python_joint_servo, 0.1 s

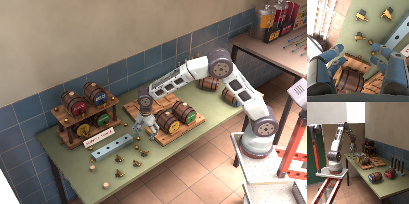R joints 5 33 94 -1 53 20, 884 -52 155, 0 -1 -100, 91 -41 1, 64, tips 18 -40 147, 18 40 146, -18 40 146, -18 -40 146. Torso joints 366. Base. Camera 925 1134 1329, -5 -78 -63, -100 6 0
arm.servo_j([0.083, 0.572, 1.644, -0.015, 0.922, 0.350])
arm.gripper.move(0.064)
arm.move_thumb(0.018, -0.040, 0.147)
arm.move_index(0.018, 0.040, 0.146)
arm.move_middle(-0.018, 0.040, 0.146)
arm.move_ring(-0.018, -0.040, 0.146)
torso.move(0.366)
base.move(0.000, 0.000, 0.000)

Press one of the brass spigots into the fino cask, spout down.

arm.servo_j([0.038, 0.656, 1.596, -0.007, 0.880, 0.565])
